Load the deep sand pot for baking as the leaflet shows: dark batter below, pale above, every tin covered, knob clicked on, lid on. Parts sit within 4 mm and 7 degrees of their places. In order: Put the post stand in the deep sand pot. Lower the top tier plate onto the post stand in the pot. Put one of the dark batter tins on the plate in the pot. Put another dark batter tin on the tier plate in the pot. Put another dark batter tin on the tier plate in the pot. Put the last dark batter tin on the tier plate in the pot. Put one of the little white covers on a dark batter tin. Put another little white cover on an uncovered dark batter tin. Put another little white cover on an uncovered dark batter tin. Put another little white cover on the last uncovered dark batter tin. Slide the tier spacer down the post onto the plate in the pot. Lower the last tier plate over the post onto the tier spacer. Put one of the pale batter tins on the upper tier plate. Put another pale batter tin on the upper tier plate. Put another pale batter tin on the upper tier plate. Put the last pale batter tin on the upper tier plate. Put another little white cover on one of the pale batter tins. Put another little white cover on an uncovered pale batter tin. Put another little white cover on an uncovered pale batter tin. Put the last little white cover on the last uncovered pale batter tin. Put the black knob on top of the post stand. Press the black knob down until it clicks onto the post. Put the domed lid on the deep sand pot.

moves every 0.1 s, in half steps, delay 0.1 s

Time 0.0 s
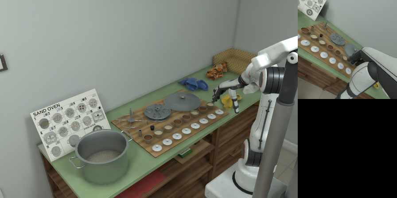C531 R607720596499600500438500579136t521485675i530648677m506649678r482650673l460647646e613619479

hold
B505500500
B517502501
B532503502
B545505503
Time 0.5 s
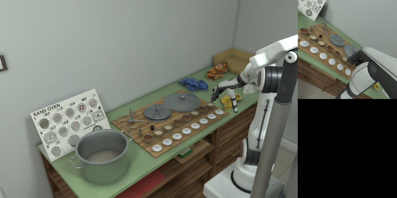C531 R600720603499600500438499578136t521484675i530648677m506649678r482650673l460647646e609619483

B553505504
R497500501 B554505504
B551505504
B542504503
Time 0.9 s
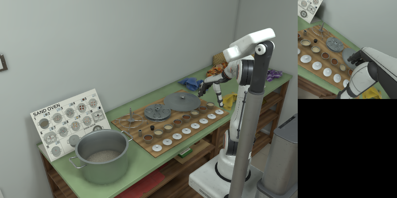C531 R584720618499600500437500578136t521484675i530648677m506649678r482650673l460647646e593619500

B528503502
B512501501
hold
hold
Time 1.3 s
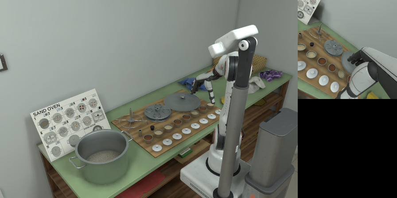C531 R578720623500600499437500577136t521484675i530648677m506649678r482650673l460647646e587619505

hold
hold
hold
hold
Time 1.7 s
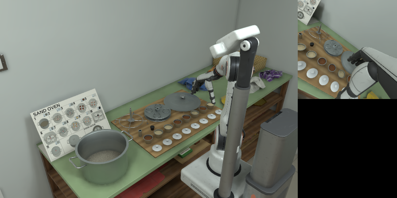C531 R578720623499600500437500577136t521484675i530648677m506649678r482650673l460647646e587619505

hold
Ri499500500m500493500r500499500
Ri496500500m500459494r500474501l501492504
Ri493500500m501425465r501432485l504456509
Ri493500499m503430440r503414443l509417484
Rm504461440r503443429l509422443
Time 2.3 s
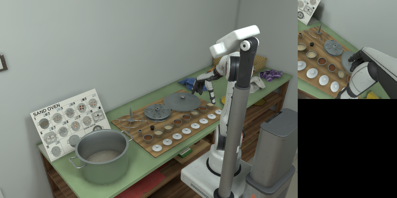C531 R578720623499600500437500577104t521484675i523647677m507573641r483576651l464594653e587619505

Rm502489465r502480449l506461433
Rl501494462
Rm500499496l500503489
R497500501t500502500i500499500r500501493l500501496
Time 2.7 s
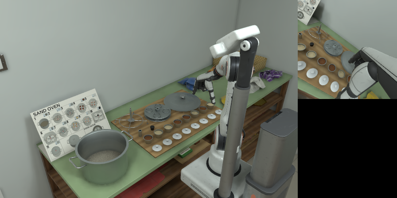C531 R578720623499600500437500577097t521484675i521643678m509562606r485556600l470555588e587619505

R477502501500496500500t500507501i500494500
R452504502500492500500t500512501i500491500
R425506505500488500500t500515501i500492499
R406508507500484500500t500513500i500491499
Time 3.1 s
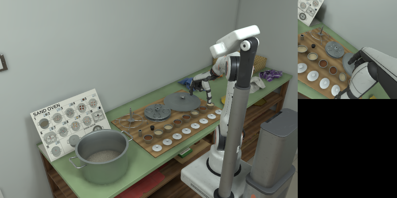C531 R569721624500600499433500574078t522497677i522632678m509562605r485557594l469555585e588619507

R397512506500482500500t500512500i500489500
R392510506502480501500t500512500i500488500
R392510506503478504500t500512500i500488500
R393508505503478504500t500511500i500489500
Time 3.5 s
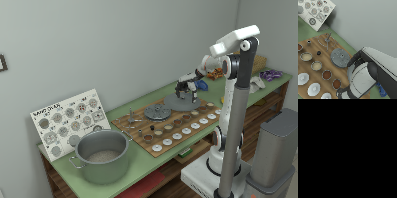C531 R546723625501600499422501563055t522513677i522618678m509562605r485557594l469555585e587620514

R395508506501478503500t500510500i500488500
R394508507501478503500t500510500i500488500
R394510507500476504500t500509500i500488500
R392510506502476505500t500509500i500495500
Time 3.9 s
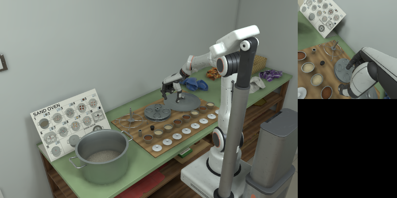C531 R523726627501600499413502549035t522526677i522603678m509561605r485557594l469555585e582621524

R394510507503476504500t500510500i500495500
R394508507501476503500t500504499i500492498m500500499r500500499l501500499
R394508507500478504500t500499500i500498500m500501500l501500500
R392510506502478505500t499502500i499499500
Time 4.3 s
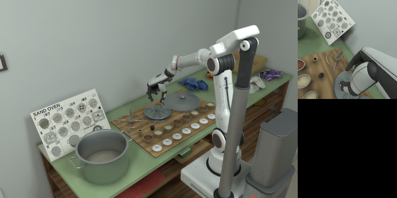C531 R500728629501600499405502532025t522533676i522596677m509561604r486557594l470555584e574626536

R395510506503478504500t501511498i501492498m500500499r500500498l500500499
R394508507501480503500t500501500i500499500m500500501r501500500l500500501
R399508507501482503500t500501500i500499500m500500501l501500500
R404508506500484504500t500508499i500492499m500500498r500501498l501500498
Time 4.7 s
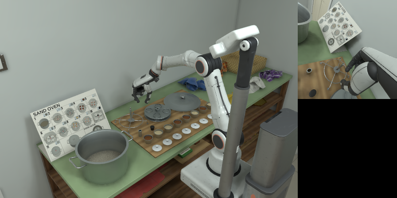C531 R477731631502600499402502517021t522536676i522595678m509562605r486557593l470555585e562633547

R426504504502488505500t500499500i499500500m500500501r499500500l501500500
R446502503503492504500t500497501i499505501m500500501l500500501
R473500504
Rr500500501
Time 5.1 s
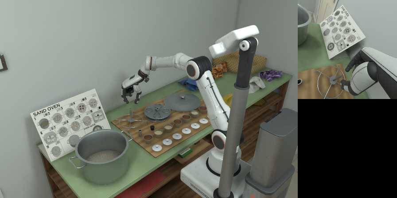C531 R464732631501600500401501510021t521536676i522596678m509562605r486557593l470555585e555639552

R502496501i500501500
hold
hold
hold
R503498499
